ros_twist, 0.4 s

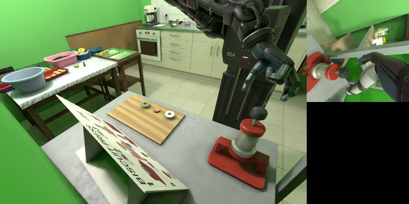R 389 193 1121, 50 12 -86, -22 98 0, 70, tips 12 -2 105, 20 80 105, 5 80 105, -9 34 55, -18 33 50. Base. Camera 789 268 1327, -47 -66 -58, -78 62 -7

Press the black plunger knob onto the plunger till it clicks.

twist: {linear: {x: -0.076, y: -0.084, z: 0.047}, angular: {x: -0.03, y: 0.09, z: 0.00}}
gripper: {position: 0.070}
thumb: {thumb_x: 0.000, thumb_y: 0.000, thumb_z: 0.000}
index: {index_x: 0.000, index_y: 0.000, index_z: 0.000}
middle: {middle_x: 0.000, middle_y: 0.000, middle_z: 0.000}
ring: {ring_x: 0.000, ring_y: 0.000, ring_z: 0.000}
little: {little_x: 0.000, little_y: 0.000, little_z: 0.000}
cmd_vel: {linear: {x: 0.000, y: 0.000}, angular: {z: 0.000}}
